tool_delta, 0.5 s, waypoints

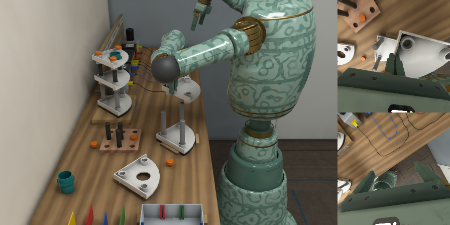R 138 512 1862, -25 96 11, 40 0 92, 110. L 8 642 1349, -1 100 0, 72 1 69, 3. Base. Camera 850, -1 48 88, 100 2 0

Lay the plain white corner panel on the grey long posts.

R500500500500500500500 L486498504499499499497 B500500500
